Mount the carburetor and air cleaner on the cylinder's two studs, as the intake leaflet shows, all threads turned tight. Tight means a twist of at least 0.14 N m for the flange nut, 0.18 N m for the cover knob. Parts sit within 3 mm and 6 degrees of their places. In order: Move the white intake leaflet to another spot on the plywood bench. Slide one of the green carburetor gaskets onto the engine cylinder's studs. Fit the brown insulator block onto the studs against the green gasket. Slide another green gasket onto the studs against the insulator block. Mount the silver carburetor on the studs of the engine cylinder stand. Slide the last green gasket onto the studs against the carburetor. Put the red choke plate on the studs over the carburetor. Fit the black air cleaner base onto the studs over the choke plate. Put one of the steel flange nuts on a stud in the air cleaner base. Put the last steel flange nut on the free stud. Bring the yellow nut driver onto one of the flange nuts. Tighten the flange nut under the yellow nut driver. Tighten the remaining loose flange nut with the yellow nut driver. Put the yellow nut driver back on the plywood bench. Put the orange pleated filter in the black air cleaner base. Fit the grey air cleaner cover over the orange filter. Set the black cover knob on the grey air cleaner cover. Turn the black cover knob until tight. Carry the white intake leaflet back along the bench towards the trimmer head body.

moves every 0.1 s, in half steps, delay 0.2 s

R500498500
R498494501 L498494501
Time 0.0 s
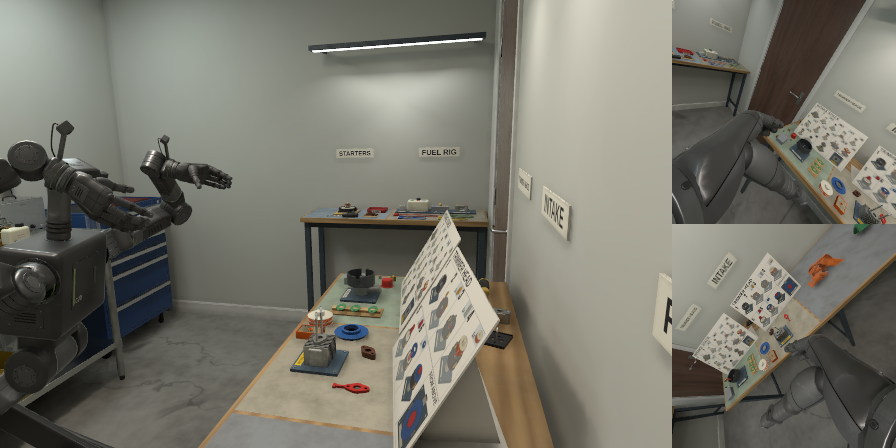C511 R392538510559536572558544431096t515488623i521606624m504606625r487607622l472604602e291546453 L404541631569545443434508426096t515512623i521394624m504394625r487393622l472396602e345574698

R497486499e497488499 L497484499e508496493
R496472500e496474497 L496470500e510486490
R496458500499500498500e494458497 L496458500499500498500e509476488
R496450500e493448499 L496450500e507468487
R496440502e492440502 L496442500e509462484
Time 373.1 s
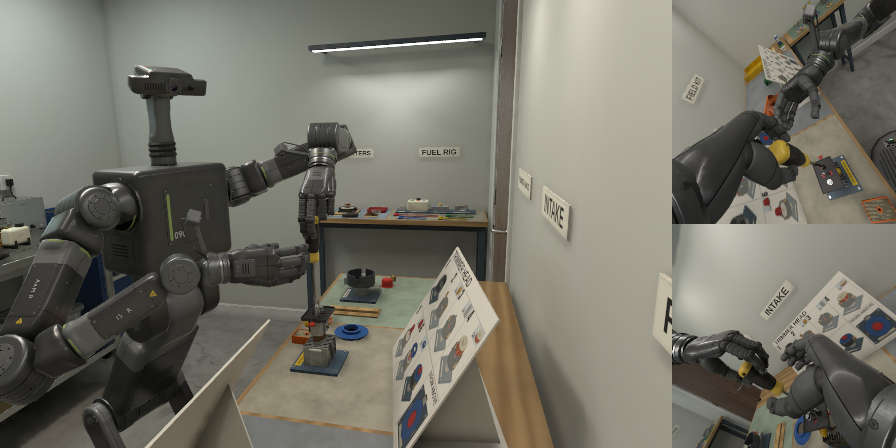C511 R479560483551502586586499449061t515509624i521585626m504584625r488585621l472587609e368595428 L491554498500600500499500600037t515479624i523427625m507426625r490459563l478460558e504508599

L498498501500396500500r500500502
L497498499500388500500l501500501
L499498498500380500500t500495500i500503500m500504500r500501502l501501501e450420413
L500496500500376500500i500504500
L500498500499390498500t500495500m500505500
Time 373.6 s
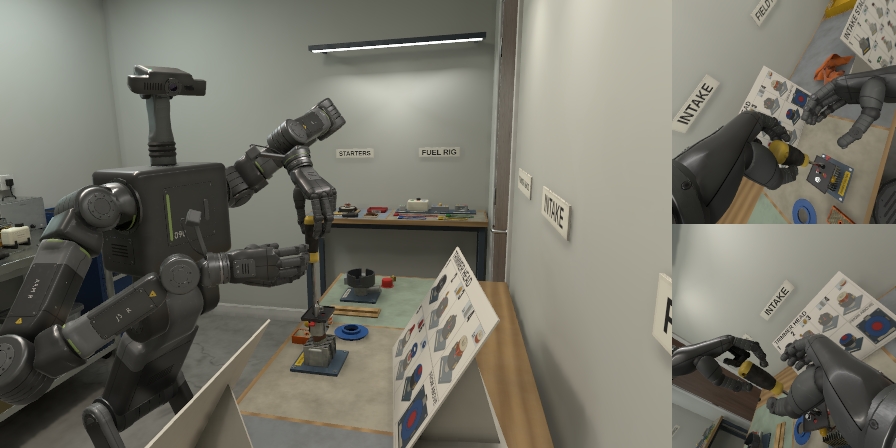C511 R479560483551502586586499449061t515509624i521585626m504584625r488585621l472587609e368595428 L491554498500600500423499564036t515479624i523428625m507427625r490459565l479460559e495490589

L498498501499434498500t500496500i500504500m500505500
L499498503500492500500i500504500
L500498504501556502500t500497499i500501500m500501500e523522551
L501500506501600502500t502482494i499506498m499507497r500500498l500499498
L501500506500622500500t503470488i498512496m499513494r500500497l501500497e551566602
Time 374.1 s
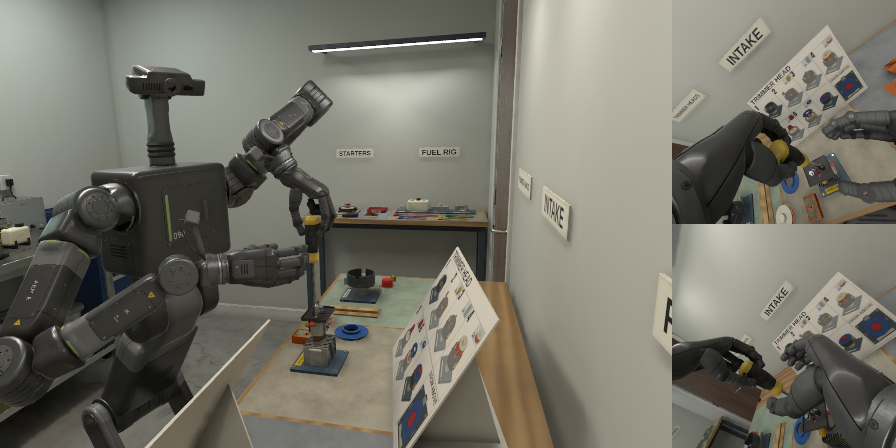C511 R479560483551502586586499449061t515509624i521585626m504584625r488585621l472587609e368596428 L491554497500600500409500541026t515474624i524432625m507432625r490460566l479461559e490484580

L500498504500622500500t503471489i498514496
L498498501500614500500t502471488i498516495m500515494r500500497l501500497
L499498498498608501500r500500497
L499496498498606501500t502473490i499515496m500514495l500500498e547604522
L500496500498606501500t501475491i499514496m499513495r500500497l500500498
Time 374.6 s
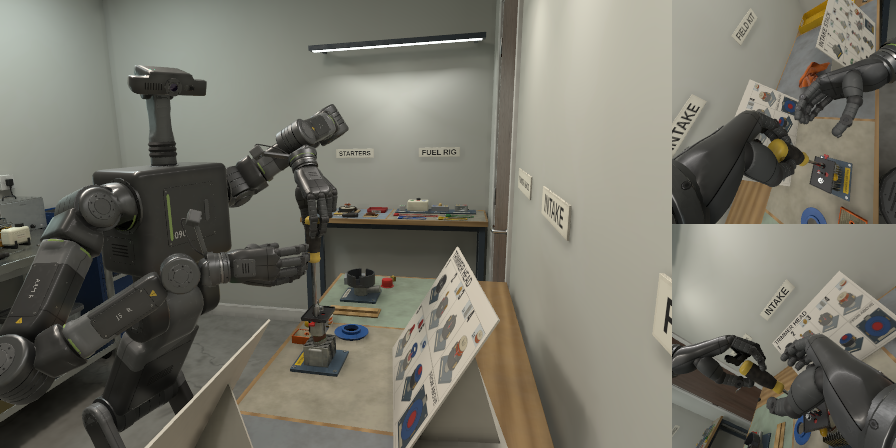C511 R479560483551502586586499449061t515509624i521585626m504584625r488585621l472587609e368595428 L491554498500600501478499598023t516470623i523432625m506433625r490460561l479461555e501501598

L501498502500608500500t501478493i499512497m499512496l500500498
L501498502500614500500t500481494i498509498m500509497r500499497l500499498
L498498501500620500500t500485496i498508498m500507497l500499498
L497498499498624501500t499487496i499507498r500499498e515544412
L497498499498628501500t499488497i499506499m500506498l500499499
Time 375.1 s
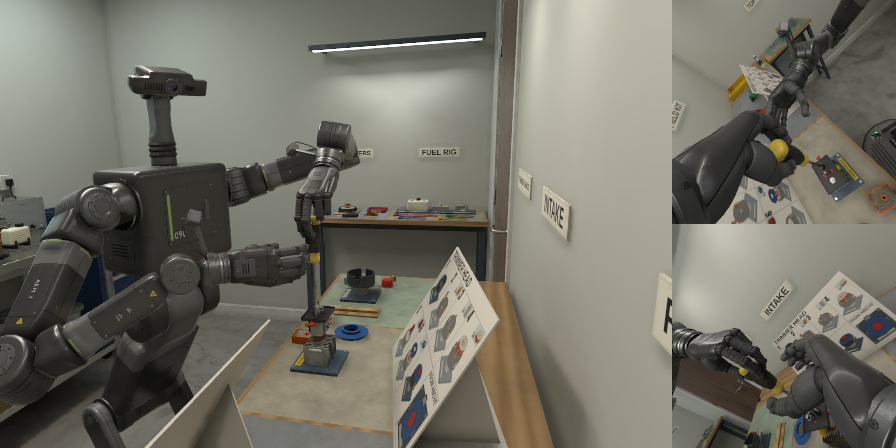C511 R479560483551502586586499449061t515509624i521585626m504584625r488585621l472587609e368595428 L491554498500600501555499583023t516471624i524432625m506433625r490460558l479460552e509521592

L497498499500628500500t500487496i499507498r499499499l500499499
L498498501500614500500t500491498i499505499m500505499r500499499e489508389
L498498501502572499500t500498500i500501500m500501500r500500501l500501500
Lt500501500i500499500m500500499r500501501
L498498505501502497500t500501500i500499500m500499500
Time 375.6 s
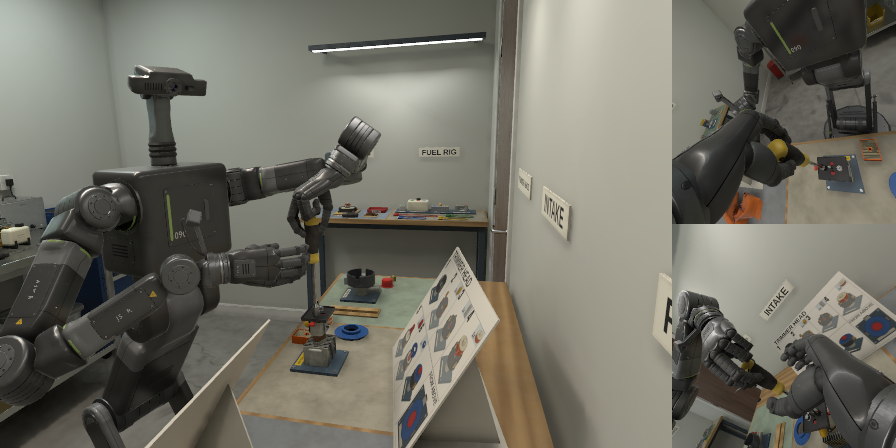C511 R479560483551502586586499449061t515509624i521585626m504584625r488585621l472587609e368595428 L491554497499600500600501505025t515472624i524432625m506432626r490459557l478459551e509526569

L498498505499480498500t500502500i500498500m500498500
L500498504499440498500t500502500i500497500m500497500
L499498503500400500500t500506500i500495500m500495500r500500502l501500502e510492593
L500498504500380500500i500497500m500497500r500500504l501501503
L498498505500374500500e495468608
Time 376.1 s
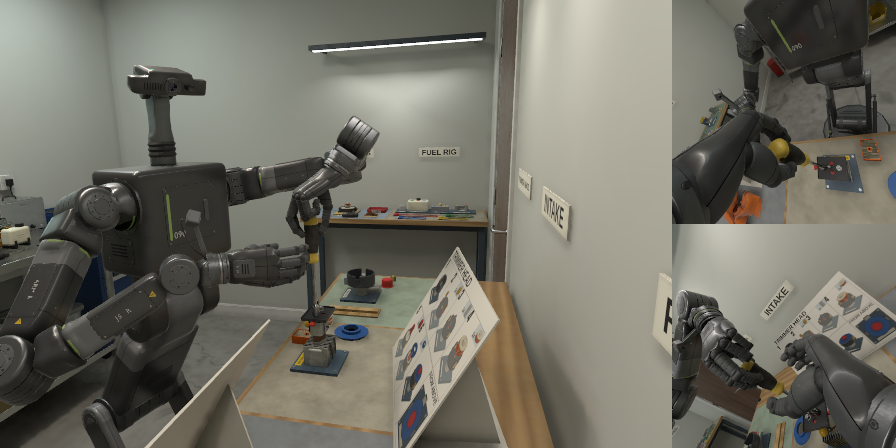C511 R479560483551502586586499449061t515509624i521585626m504584625r488585621l472587609e368595428 L491554498500600501593499537032t515476624i524428625m506429625r490460558l478460552e510525577

L497498504497374499500l500501505
L496496502497378499500r500500502l500500504e475434584
L497498499497386499500r500500502
L497496499498394501500r500500502l501500502e465418533
L497498499498398501500r500500502
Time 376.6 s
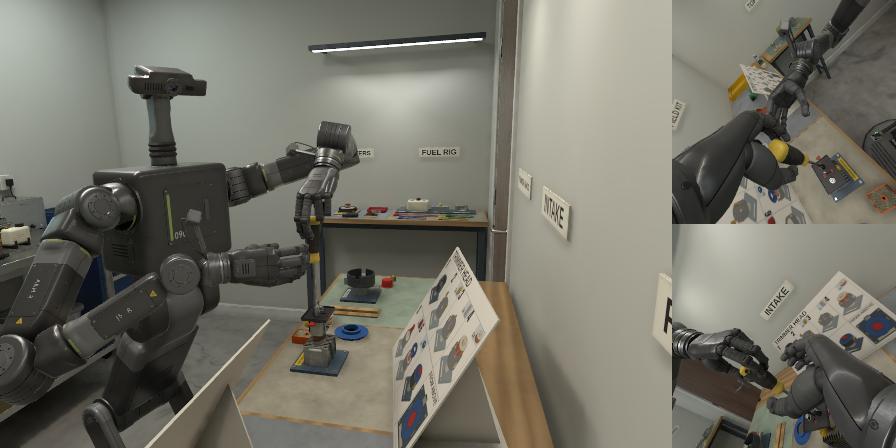C511 R479560483551502586586499449061t515509624i521585626m504584625r488585621l472587609e368595428 L491554498500600501513499599038t515480624i524427625m506427625r490460563l478461558e506514598

L498496501500398500500r500500502l500500501
L498498501500396500500r500500502
L500498500500390500500e461420442
L500498500500382500500t500498500i500503500m501503500
L499498498499378498500t500495500i500505500m501505500
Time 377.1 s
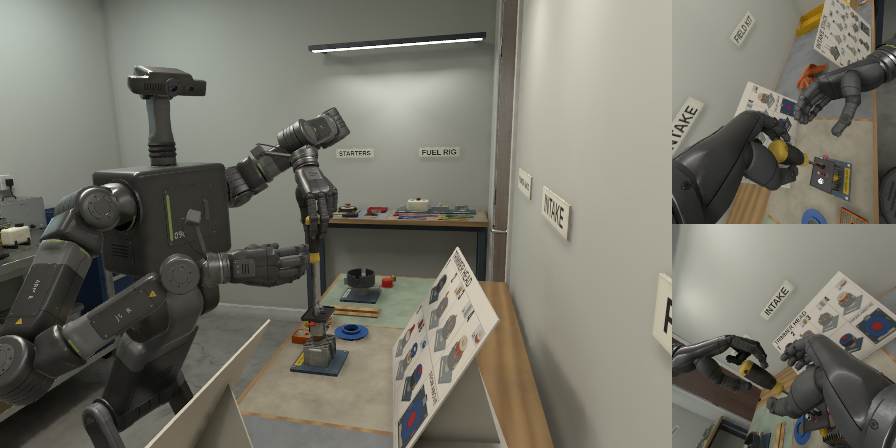C511 R479560483551502586586499449061t515509624i521585626m504584625r488585621l472587609e368595428 L491554498499600501434499575038t515480624i524427625m506427625r490460566l478461559e499496594

L497498499499382498500i500505500m500505500e449440395
L498498501499420498500t500496500i500505500m500505500
L499498503500472500500t500496500i500504500
L502498504501540502500t501494499i500503499m500504499
L501500506501590502500t502480494i499509497m499510496r500500498l501499498e539542579
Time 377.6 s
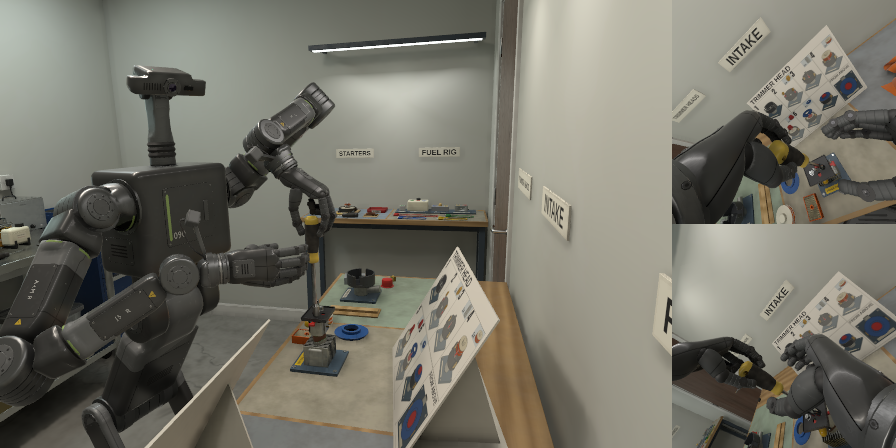C511 R479560483551502586586499449061t515509624i521585626m504584625r488585621l472587609e368595428 L491554497501600500402501521027t515475624i524433626m506433626r490460566l478461559e490484576

L501500506501618502500t503468488i498515495m499515493r500500497
L500498504500622500500t502473490i498513496m499513494l501499497
L498498501498616501500t502474491i498513496m500514494r500500497e541576575
L499498498498610501500t501476492m500513495r500500497l500500498
L499498498498604501500t501479493i499511497m500512496l500500498
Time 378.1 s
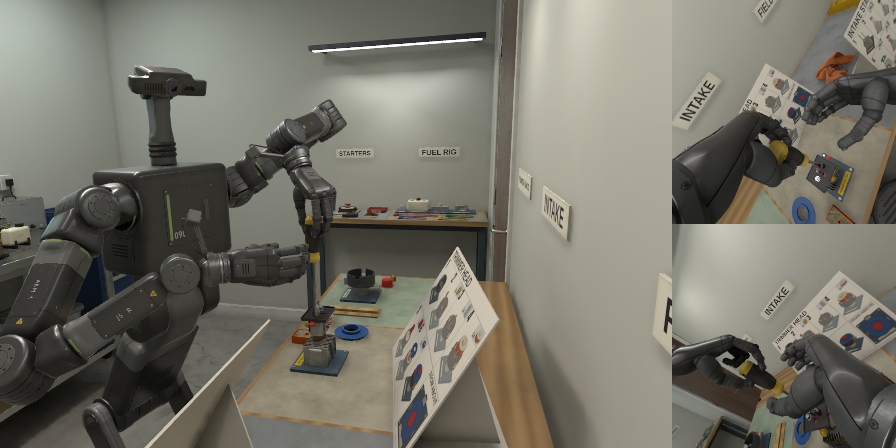C511 R479560484551502586586499449061t515509624i521585626m504584625r488585621l472587609e368595428 L491554498500600501450499586022t516472624i524435625m506434625r490460563l479460556e500498595

L500498500498602501500t501482495i499509498m500509497r500500497l500500498
L501498502498602501500t500485495i499507498m500508497l500499498
L501498502500608500500t500488497i499506499m500507498r500499497l500499498
L500498500500614500500t500491498i499504499m500505498l500499498
L497498499500620500500m500506498l500499498
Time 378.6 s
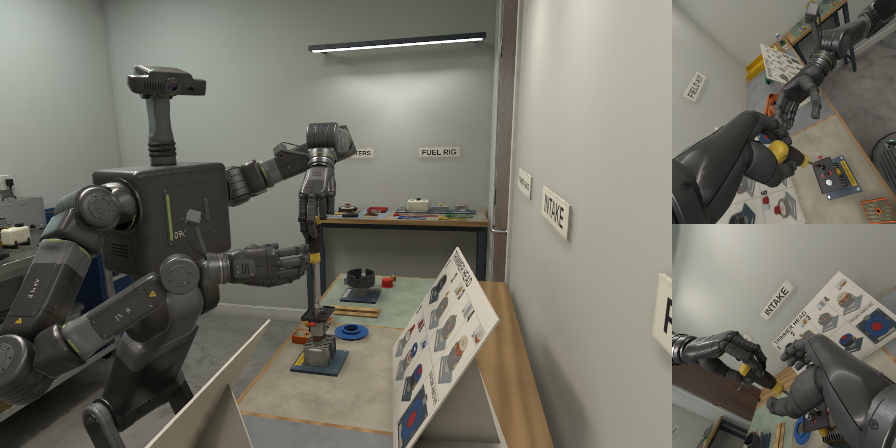C511 R479560483551502586586499449061t515509624i521585626m504584625r488585621l472587609e368595428 L491554498500600501530499595023t515473624i524435625m506434625r490460559l479459553e507515597

L497498499498624501500r499499498e512540402
L497498499498628501500t500489497
L498498501500628500500t500488497i499505499l500500499e491512384
L496498502499596498500t500487497r500498499
L496498502499552498500t500486496i499506498m499508497
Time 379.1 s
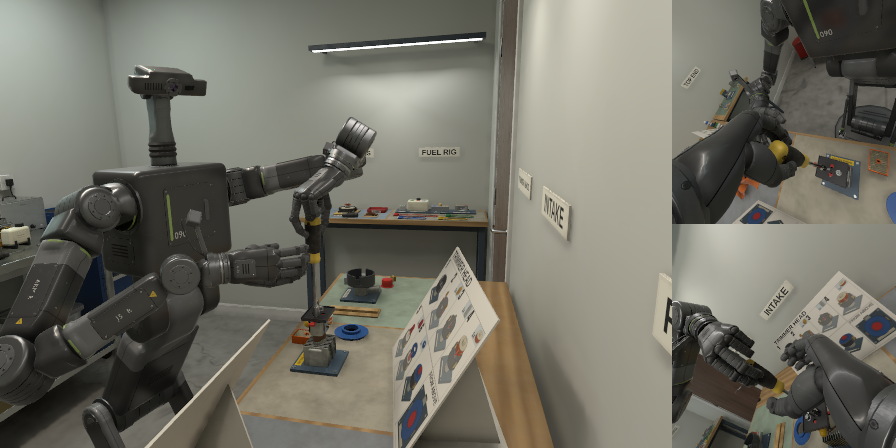C511 R479560483551502586586499449061t515509624i521585626m504584625r488585621l472587609e368595428 L491554498499600500597501526024t515473624i524434625m506434625r490458556l478458551e509525574

hold
Lt501487497
Lt501486497m500508497
Lt501485496i499507498m500509496
Lt501486496m500508497
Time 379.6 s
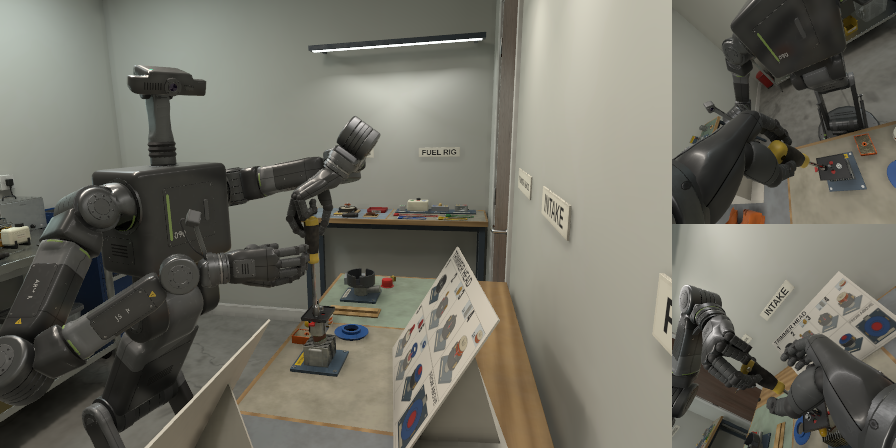C511 R479560483551502586586499449061t515509624i521585626m504584625r488585621l472587609e368595428 L491554498500600500600500504023t515473624i524435625m506434625r490457556l478458551e508525568

Lt500494499i500503500m500504499
L499496503502498499500t500501500i500499500m500499500
L499498503500496500500t500501500m500499500
L499498503500492500500t500502500i500498500m500498500
L499498503500462500500t500502500i500498500m500498500
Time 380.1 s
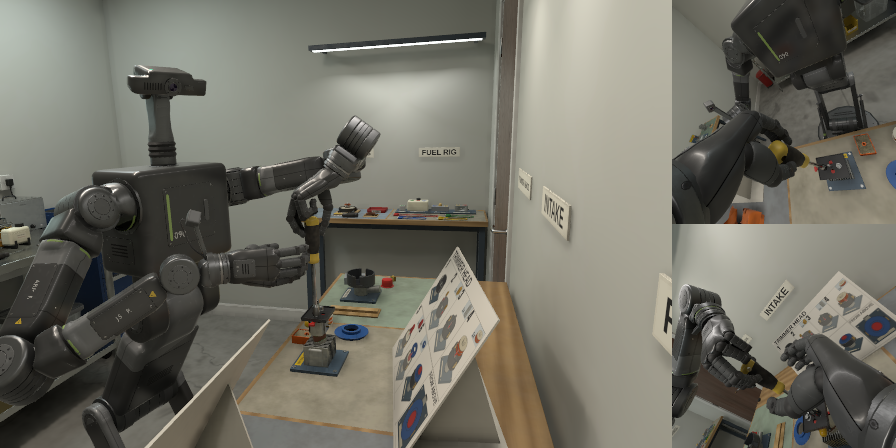C511 R479560483551502586586499449061t515509624i521585626m504584625r488585621l472587609e368595428 L491554498500600500600500505026t515475624i524433625m506433626r490457556l478458551e508525568

L499498503500420500500t500504500i500496500m500496500e509490575
L498498505500386500500t500504500i500495500m500495500r500502504l500501504
L499498507497374499500l500501503
L498496505497374499500r500502507l501502506e490464606
L496496502497378499500i500499500l501501503
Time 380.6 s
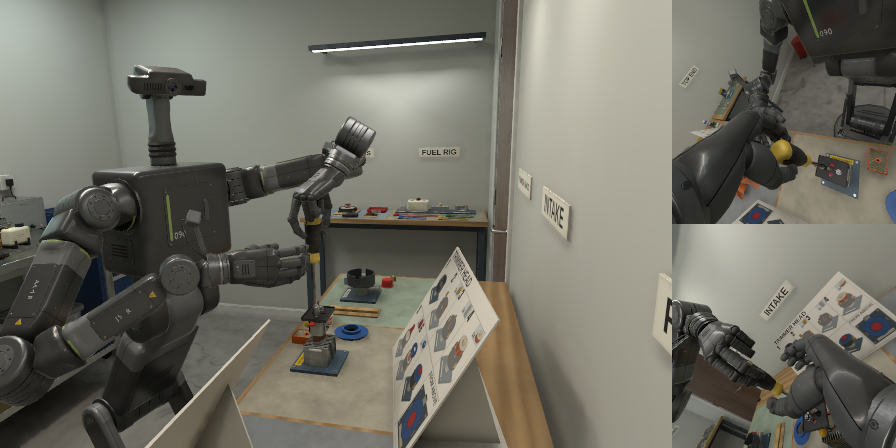C511 R479560483551502586586499449061t515509624i521585626m504584625r488585621l472587609e368595428 L491554498501600501571499571036t515479624i524428625m506427626r490459559l478459554e510522585

L496496500498384501500l500500503e469424567
L496498500498390501500r500500502l500500502
L498498501498394501500r500500502
L498498501498398501500r500500502
L498498501500398500500l501500501e461418476
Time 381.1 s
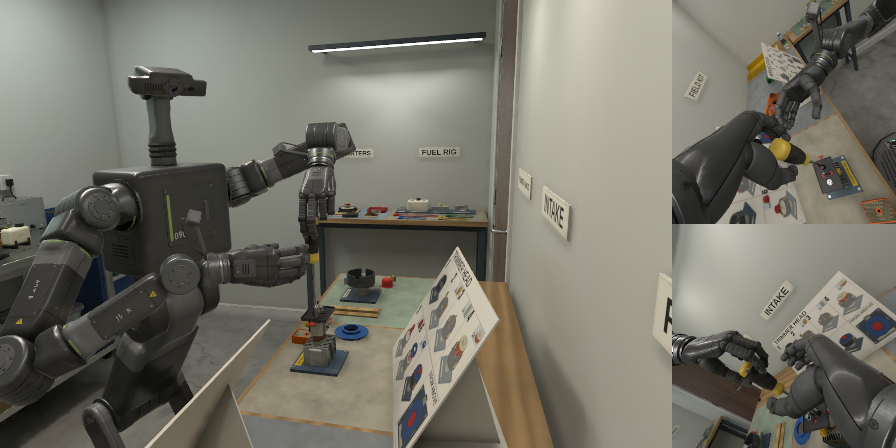C511 R479560483551502586586499449061t515509624i521585626m504584625r488585621l472587609e368596428 L491554498500600500488500599037t515479624i524427625m506427626r490459564l478460558e503507599

L498498501500394500500r500501501
L499498498500386500500
L499498498500380500500t500495500i500505500m500506499l500501501e449422407
L499498498500376500500
L500498500499400498500
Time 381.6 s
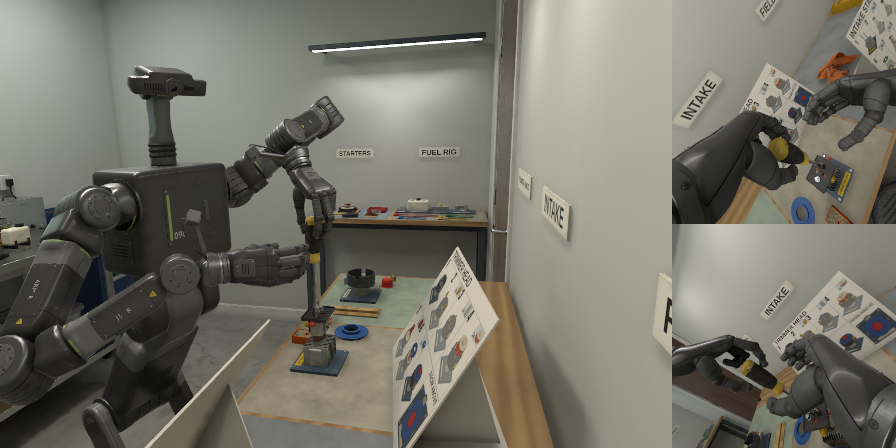C511 R479560483551502586586499449061t515509624i521585626m504584625r488585621l472587609e368596428 L491554498500600500420500560036t515479624i524428625m506428626r490460566l479461559e494489588

L498498501500444500500t501500500i499500500m501500500
L499498503500506500500t502486497i499506499m500506498r500499499l500499499e500500504
L500500504501566502500t503472490i498513496m500513495r500500497l501500497e528524560
L501500506500606500500t504463484i498518494m499519492l501499497
L501498506500622500500t503469488i498515495m499517493r500500497
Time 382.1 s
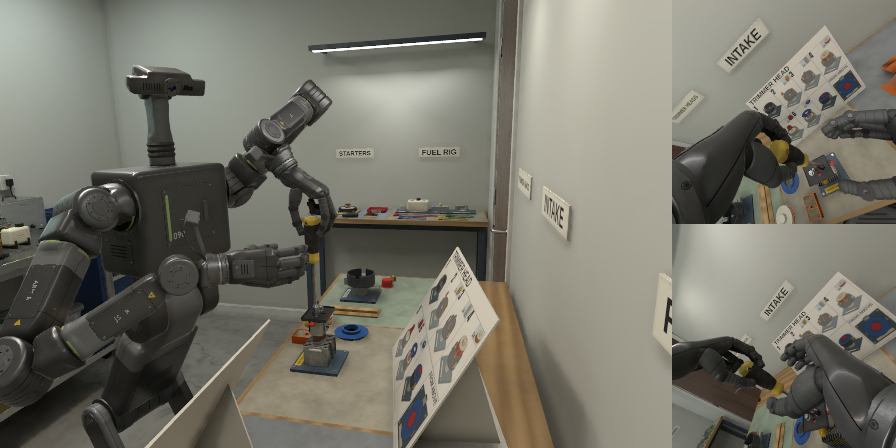C511 R479560483551502586586499449061t515509624i521585626m504584625r488585621l472587609e368596428 L490554497500600500407500536026t515473624i523433625m506431625r490460565l478461558e490484581

L499498503500620500500t503467486i498517494m499519492r500500497l501499498e550578587
L500498500500614500500l500500498
L499498498498606501500t502471488i498515495m500517493r500500497l500500498
L499498498498604501500t502474490i498513496m500515494r500500497l500500498e548608521
L500498500498606501500t501477492i498511497m500514495l500499498
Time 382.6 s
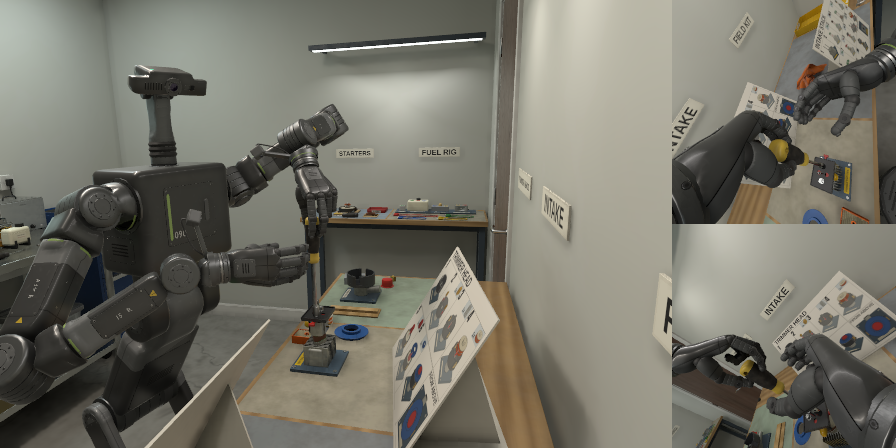C511 R479560483551502586586499449061t515509624i521585626m504584625r488585621l472587609e368595428 L491554498500600501473499596025t516472624i524434625m506431625r490460560l479460555e501501598

L501498502500610500500t501478493i498510497m500513495r500499498l500499498
L501498502500616500500t501479493m500512495r500499498l500499498
L498498501500620500500t501481494i499509497m500511496
L498498501500626500500r499499499l500499499e514542405
L497498499500628500500t501477492i499511497m500513495
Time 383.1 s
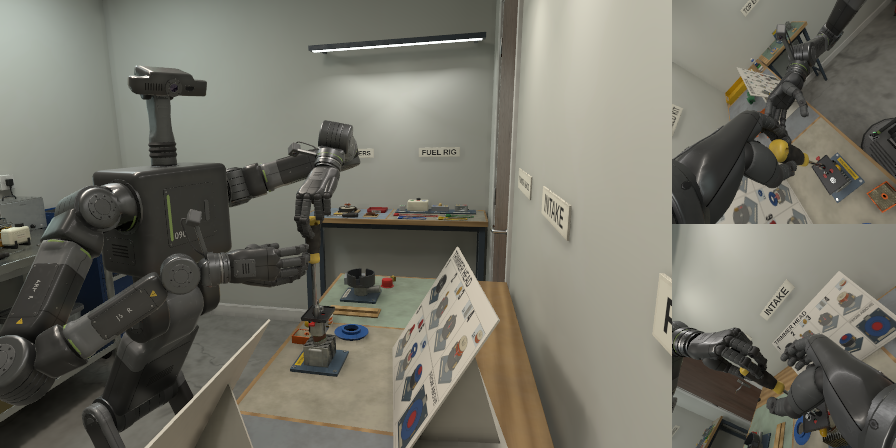C511 R479560483551502586586499449061t515509624i521585626m504584625r488585621l472587609e368596428 L491554498500600501559499581025t515473624i523433625m506431625r490459557l478459552e509521591

L497498499500630500500t501474490i498512496m499515494r500499499e494512380
L496498500500608500500t501485496i499507498m500508497
L496496502499564498500t500499500i500501500m500501500r500501500
L497498504499520498500t500501500i500499500m500499500
L500498504500498500500t500502500i500498500m500498500
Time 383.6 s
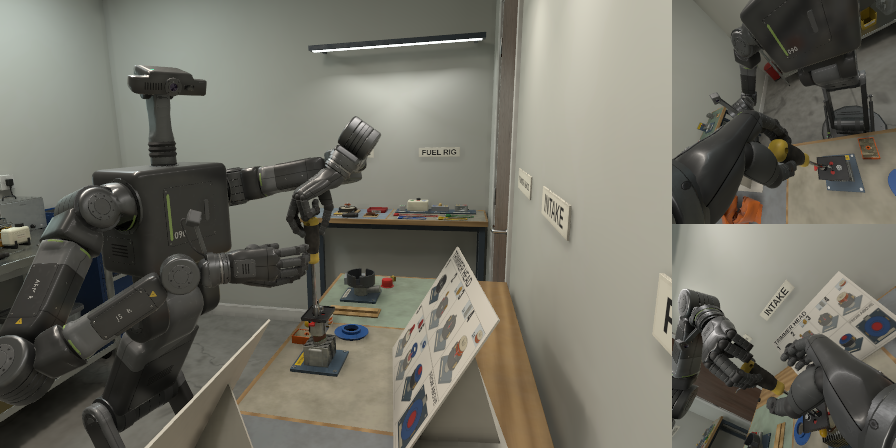C511 R479560483551502586586499449061t515509624i521585626m504584625r488585621l472587609e368595428 L491554497500600500600500505026t515473624i524433625m506431625r490458556l478458551e509526569

L500498504502472499500t500502500i500498500m500498500
L500498504502432499500t500502500i500497500m500498500e508492564
L499498503501394497500t500503500i500497500m500498500
L500498504499376498500t500503500i500498500m500499500r500500502l500501501e503480614
L498496505497374499500i500499500r500499504l501503503e493468609
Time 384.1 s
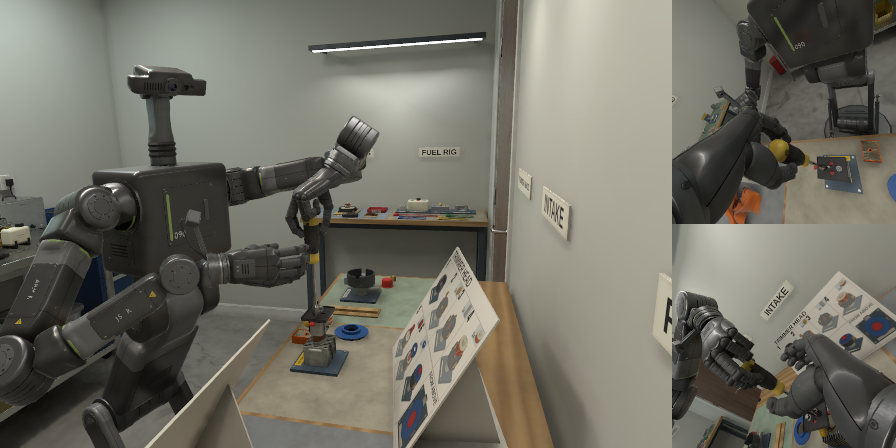C511 R479560483551502586586499449061t515509624i521585626m504584625r488585621l472587609e368595428 L491554498501600501592499540033t515477624i524429625m506428625r490459557l478458551e510524578

L497496504498376501500i500499501r500500505l500501503
L496498502498382501500l501501505e473432576
L497498499497388499500i500499500
L497498499497394499500r500500502l501501504
L498498501497396499500r500500502e464422506
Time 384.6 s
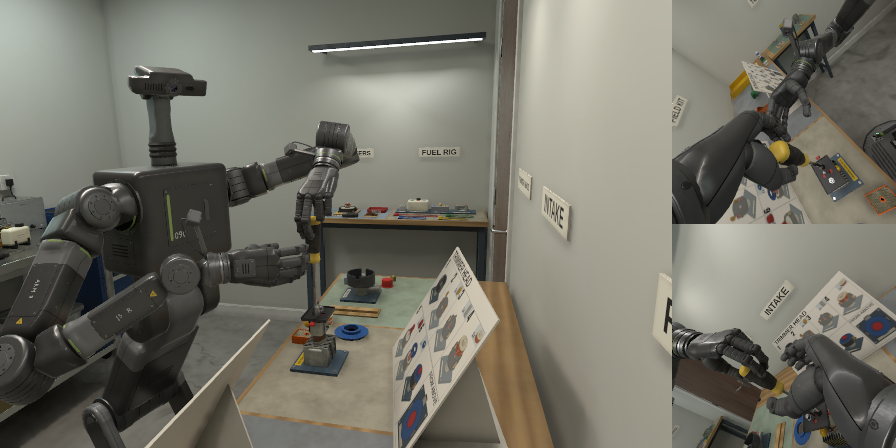C511 R479560483551502586586499449061t515509624i521585626m504584625r488585621l472587609e368595428 L491554498500600501518499598037t515479624i524427626m506427625r490459562l479460557e506512598

L498498501498398501500r500500502l500500502
L498496501500396500500r500500502
L497498499500390500500r500500502e460420435
L499498498500382500500t500497500i500503500m500504500
L500498500500376500500i500504500m500505500e446424397
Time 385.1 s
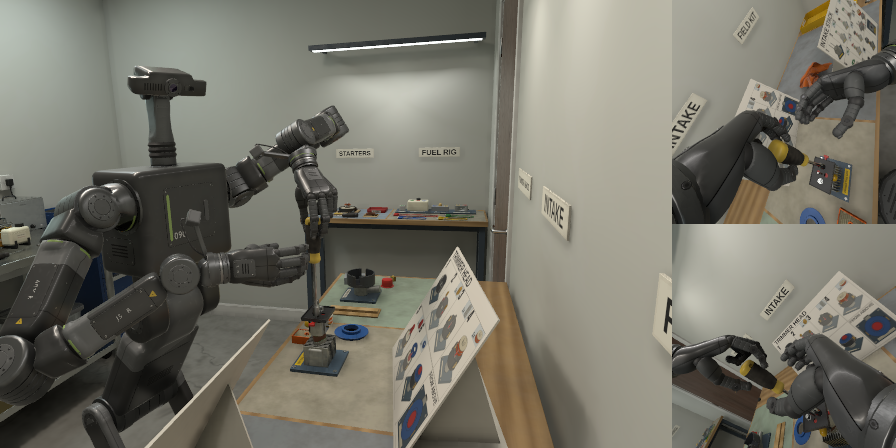C511 R479560483551502586586499449061t515509624i521585626m504584625r488585621l472587609e368596428 L491554498500600501438500579037t515479624i524427625m506427625r490460565l479461559e498495593

L500498500500388500500t500496500i500504500m500505500
L498498501499430498500i500504500m500504500
L498498501500486500500t500500501i499500500m500501499
L500498504501550502500t501485497i499507499m500508497r500500499l500500499
L501500506501596502500t503473491i498512496m500513494r500500497l501500497e543546586
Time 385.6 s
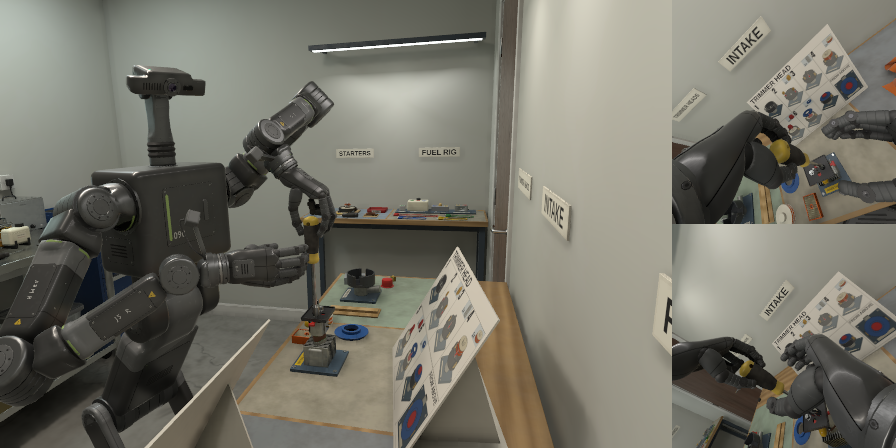C511 R479560483551502586586499449061t515509624i521585626m504584625r488585621l472587609e368595428 L490554497500600500403500525030t515477624i524432625m506432625r490460566l479461559e489484577

L501500506500620500500t504467487i498516495m499516494
L500498504500622500500t503466486i498517494m499516493r500500497
L500498500498616501500t503468486r500500497l500500498e542578573
L499498498498608501500t503469487l500500498
L499498498498606501500t503472489i498516495m500515494r500500497l500500498e544600526
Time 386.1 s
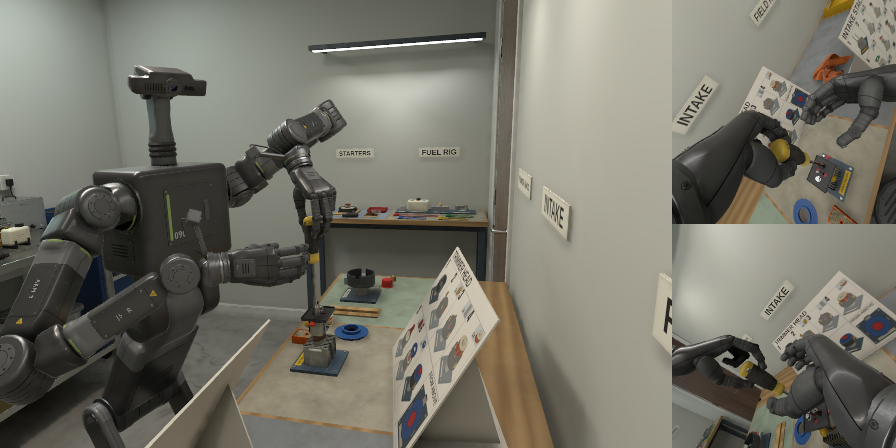C511 R479560484551502586586499449061t515509624i521585626m504584625r488585621l472587609e368595428 L491554498500600501453499588025t516473624i524432625m505433625r490460562l479461556e500498596

L500496500498604501500t502475491i498514496m500513495r500499497l501499498
L501498502498608501500t501478493i498512497m500511496l500499498
L501498502500612500500t501480494i499511497m500510497r500499497l500499498
L498498501500620500500t501482494i499510497m500509496l500499498
L497498499500624500500t501483495m500509497r500499498
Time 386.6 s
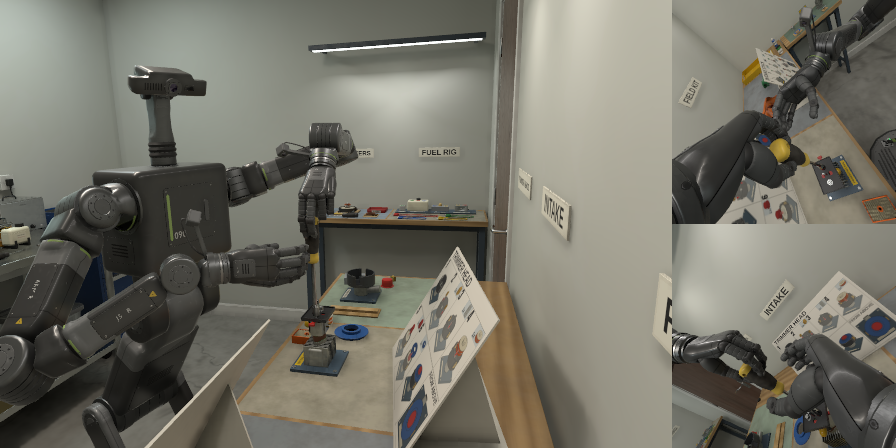C511 R479560483551502586586499449061t515509624i521585626m504584625r488585621l472587609e368595428 L491554498500600501537499593025t515473624i523432625m505433625r490459558l479460553e508518595

L497498499498626501500i499509497m500508497l500499499e507530396
L497498499500628500500t501477493i499512497m500511496r499498499
L498496501499618498500t502473490i498514496m500513495
L496496502499578498500t502471489i498515495m500514494
Lt503471489
